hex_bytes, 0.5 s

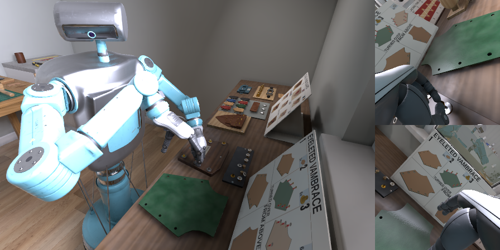R -15 366 473, 0 100 -1, 90 -1 -43, 96, tips 15 -12 123, 21 106 124, 4 106 125. L 44 532 657, 0 100 0, -41 0 91, 0, tips 18 -35 107, 19 -54 108, 7 -44 66. Base. Camera 569, 1 49 87, 100 -1 0

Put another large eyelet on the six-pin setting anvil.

80080080080080080000080080080080080080080080080080F80A838800800800FFF7FD7F37F9800800800800800800800800800
